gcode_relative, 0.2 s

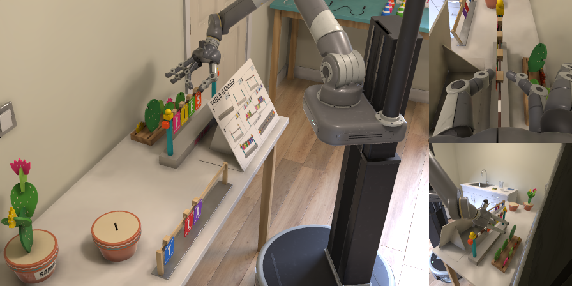R 523 -326 1020, 39 66 -64, 85 -53 -3, 23, tips 0 -24 176, 30 121 160, 0 22 178, -30 123 158. Base. Camera 663 1531 2001, -9 -82 -56, -99 11 1

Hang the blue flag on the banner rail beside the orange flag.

G91 G1 X1.7 Y9.4 Z25.7 A0.0 B0.0 C0.0 S25.8
M100 (index) 0.0 1.0 -1.0
M100 (middle) 0.0 1.0 0.0
